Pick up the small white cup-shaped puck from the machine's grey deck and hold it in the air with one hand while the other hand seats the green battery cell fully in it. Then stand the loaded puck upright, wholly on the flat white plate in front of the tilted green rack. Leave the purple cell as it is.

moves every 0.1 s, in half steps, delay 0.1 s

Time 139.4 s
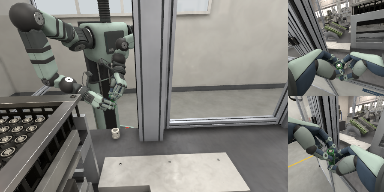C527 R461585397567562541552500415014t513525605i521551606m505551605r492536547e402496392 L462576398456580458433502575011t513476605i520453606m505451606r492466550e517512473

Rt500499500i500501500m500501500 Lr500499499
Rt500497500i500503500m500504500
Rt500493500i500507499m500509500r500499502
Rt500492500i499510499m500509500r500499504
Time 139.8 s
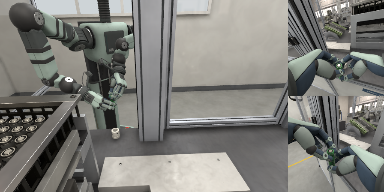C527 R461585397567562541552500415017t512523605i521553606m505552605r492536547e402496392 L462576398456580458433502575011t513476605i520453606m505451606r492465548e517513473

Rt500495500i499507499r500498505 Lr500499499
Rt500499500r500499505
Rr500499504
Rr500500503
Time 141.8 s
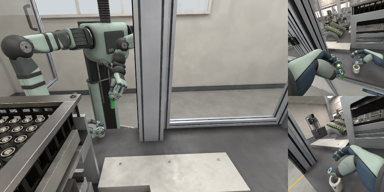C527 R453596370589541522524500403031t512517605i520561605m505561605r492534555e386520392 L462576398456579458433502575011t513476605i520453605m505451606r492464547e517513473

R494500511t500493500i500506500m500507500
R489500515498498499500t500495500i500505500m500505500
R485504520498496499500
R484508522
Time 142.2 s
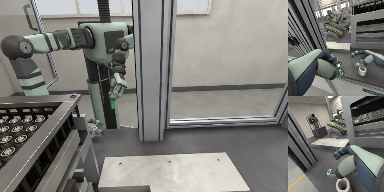C527 R452597371588541523525500403043t512512605i520567605m505567605r492534555e385520392 L462576398456579458433502575011t512476605i520453605m505451606r492463547e517513473

R485512520500496500500
R493518517
R498524512
R501524509
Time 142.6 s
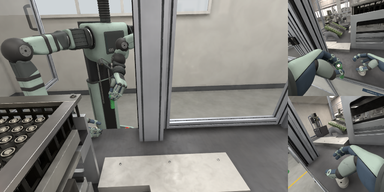C527 R449600375588541525528500404044t512511605i520568605m505568605r492534555e384523393 L462576398456579458433502575011t512476605i520453605m505451606r492463547e517513473

R503522505
R503516503
R503510503r500500501
R503504503
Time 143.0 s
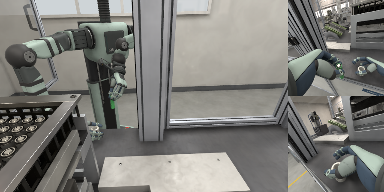C527 R449604376588541525528500404046t514509605i520568605m505568605r492534555e385528392 L462576398456579458433502575011t512476605i520453605m505451606r492463547e517513473

hold
hold
hold
hold
R490498505e486502506
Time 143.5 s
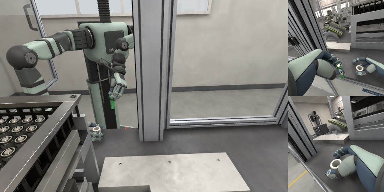C527 R450605376588541525528500404045t513511605i520568605m505568605r492534556e386528392 L462576398456579458433502575011t512476605i520453605m505451606r492463547e517513473

R479498506e474502510
R473498506e471500512 Lt501489497i499505498
R473498504e478500510
R482496503e483498507
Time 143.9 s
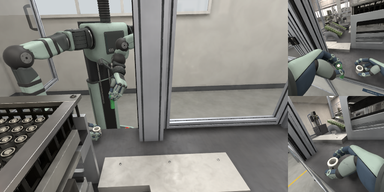C527 R445605377588541525528500404045t512511605i520568605m505568605r492534556e382528394 L462576398456580458433502575011t512476605i520453605m505451606r492463547e517513473

L501500503
hold
hold
hold
hold
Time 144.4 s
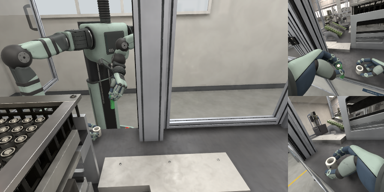C527 R444605376588541525528500404045t512511605i520568605m505568605r492534556e379528395 L462576398456579458433502575011t512476605i520453605m505451606r492463547e518513473

Rt500503500i500496500m500496500
Rt500505500i500495500m500495500
Ri500495500m500495500
Rt500505500i500495500m500495500
Rt500504500i500495500m500495500
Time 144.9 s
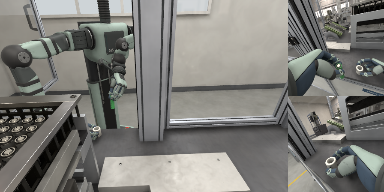C527 R444605376588541525528500404036t513515605i520563605m505563605r492534556e379528395 L462576398456579458433502575011t512476605i520453605m505451606r492463547e518513473

Rt500504500i500496500m500495500
Rt500504500i500496500m500495500
Rt500500499i500495500m500497500
Rm500500499
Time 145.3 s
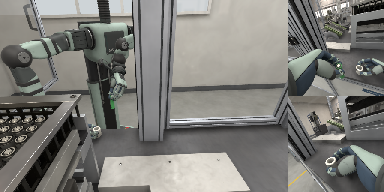C527 R444605376588541525528500404028t513517605i520559605m505559606r492534556e379528395 L462576398456579458433502575011t512476605i520453605m505451606r492463547e518513473

Rt500506499i500499500m500497499r500500499
Rt501514498i500498499m500495498r500500498
Rt502518497i499496499m500493498
Rt501515497i499494498r500500497
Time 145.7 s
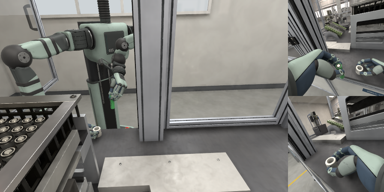C527 R444605376588541525528500404026t513519604i520558605m506558605r492534554e379528395 L462576398456579458433502575011t512476605i520453605m505451606r492463547e518513473

Rt501514497i499492498m499492498
Rr500500498
Rr500500498
hold
R501494504r500500498
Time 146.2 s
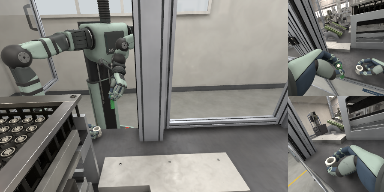C527 R444605376588541525528500404026t513519604i520558605m505557605r492534551e379528395 L462576398456579458433502575011t512476605i520453605m505451606r492463547e518513473

R503486505
R510474514499496502500r500500498
R522468530499488504500
R535466547497478503500m501497499r500501498
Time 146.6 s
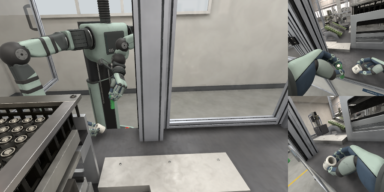C527 R445602378587541527530500404023t512520604i520558605m505554605r492534549e378526395 L462576398456580458433502575011t512476605i520453605m505451606r492463547e518513473

R549468562496470505500
R554476566496468505500
R554484561496470505500
R543492548497478503500i498492498r500501499
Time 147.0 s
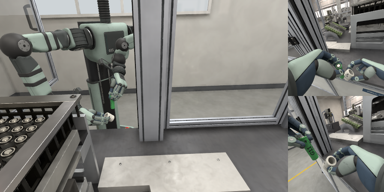C527 R455597391578545543548499412023t512520604i520558605m506554605r492535548e384518393 L463576398456579458433502575011t512476605i520453605m505451606r492463547e518513473

R530494531
R515498518500496500500
R506498508t502511497m500498499
Rt502509498i499494498m500499499
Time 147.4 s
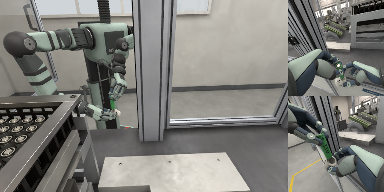C527 R460596396574546548555499416023t512520604i520558605m506554605r492536547e390517391 L462576398456579458433502575011t512476605i520453605m505451606r492463547e517513473

hold
hold
Rt501509498
R499498502
R497498495497500503500
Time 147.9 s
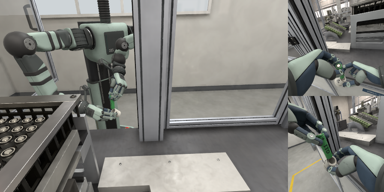C527 R461596396574546548555499416024t513520604i519559605m506555604r492536547e390517391 L462576398456579458433502575011t512476605i520454605m505451606r492463547e517513473

R494500486496500507500
R488500473493500510500
R483502463489500513500
R479502453486500518500
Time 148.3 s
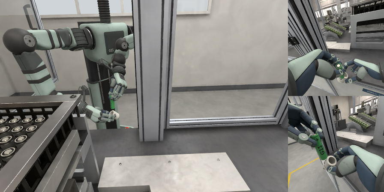C527 R459597392572552546555499416024t513520604i519559605m506555604r492536547e390514391 L462576398456579458433502575011t512476605i520453605m505451606r492463547e517513473

R479504447484500524500
R480504452480500529500
R486504460477500532500
R492504472473502538500
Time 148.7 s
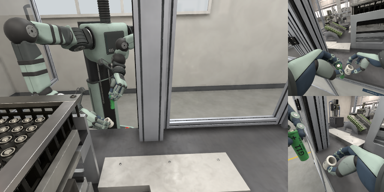C527 R454599381561569539555498417024t513520604i519559605m506555604r492536547e395506391 L462576398456579458433502575011t512476605i520453605m505451606r492463547e517513473

R495506482472502541500
R499504489473500539500
R500504494476500534500t501511497i500492498m500497499
R501502498483500526500t501512497
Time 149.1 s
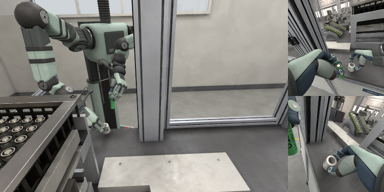C527 R453601376539589523556497417024t513520604i519559605m506555604r492536547e406496392 L463576398456579458433502575011t512476605i520453605m505451606r492463547e517513473

R500500500488500517500
R500500500493500508500
Ri498492498 Lt502489497
R499498502
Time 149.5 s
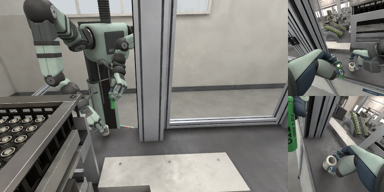C527 R453602375529594516556497417023t512521604i521559605m506555604r492536547e414491394 L462576398456579458433502575011t512476605i520453605m505451606r492463547e517513473

hold
hold
R501500504499500502500
R501504504
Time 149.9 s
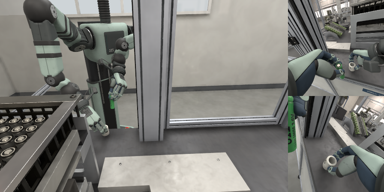C527 R453602375529594516556497417023t512521604i520559605m506555604r492536547e414491394 L462576398456579458433502575011t514476605i520453605m505452606r492463547e517513473

R501506504497500503500t503511497i499491498
R501506503
R501506504
R499506502
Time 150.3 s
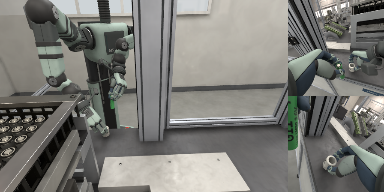C527 R453603375527595515556497417023t513521604i520559605m506555604r492536547e415492394 L462576398456579458433502575011t514476605i520453605m505452606r492463547e517513473

R499506502
R499506502
R499498502 Lt500489497
hold
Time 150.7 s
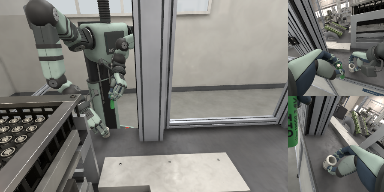C527 R453604375528595515556497417023t514521604i520559605m506554604r492536547e415494393 L462576398456579458433502575011t514476605i520453605m505452606r492463547e517513473

hold
Rt501512498
hold
hold
hold
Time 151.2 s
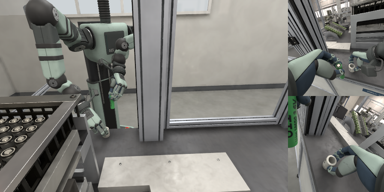C527 R453604375527595515556497417023t513521604i520559605m506554604r492536547e415493393 L462576398456579458433502575011t513476605i520453605m505452606r492463547e517513473

Rt500505499i500496499m500499500
Rt500500499i500501500m500500499
Rt500499500m500501500
Lt499489497
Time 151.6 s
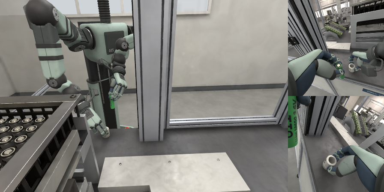C527 R453604375527595515556497417024t513520604i520559605m506555604r492536547e415493393 L462576398456579458433502575011t513476605i520453605m505452606r492463547e517513473

R501498504t500499500i500501500m500502500
Rt500499500i500502500m500502500
Rt500495500i500506500m500506500r500500501
Rt500493500i500507500m500510501r500499504
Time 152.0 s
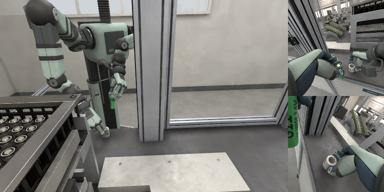C527 R453604375527595515556497417028t513518604i520561605m506556604r492536547e415493393 L462576398456579458433502575011t513476605i520453605m505451606r492463547e517513473

Ri500505500m500509501
Ri500502500r500499505
Rr500499505
Rm500501500
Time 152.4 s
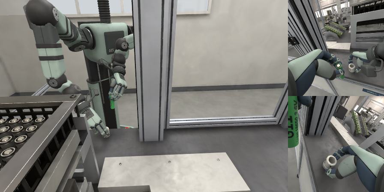C527 R453604375527595515556497417042t513512604i520567605m506566605r492535551e415493393 L462576398456579458433502575011t513476605i520453605m505451606r492463547e517513473

R499498502501500496500
R497498501505502491500r500500501
R496498501512502481500r500500501
R497498501518504470500
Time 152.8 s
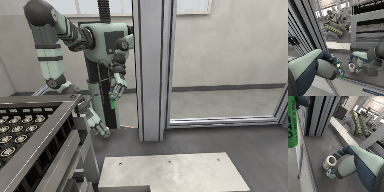C527 R453604375530594516556496417043t513511604i520567605m506567605r492534555e414494393 L463576398456579458433502575011t513476605i520453605m505451606r492463547e517513473

R497500501524506457500
R497502501529508450500
R497504501532508445500
R497504503532508445500
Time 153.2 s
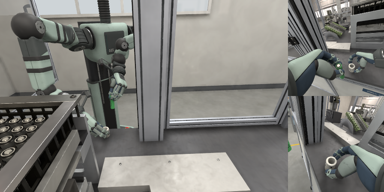C527 R453604375555578529551496414043t513511604i520567605m506567605r492534555e400505390 L462576398456580458433502575011t513476605i520453605m505451606r492463547e517513473

R497506503531506449500
R497506501527506454500
R499506502520506464500
R499504504514504475500
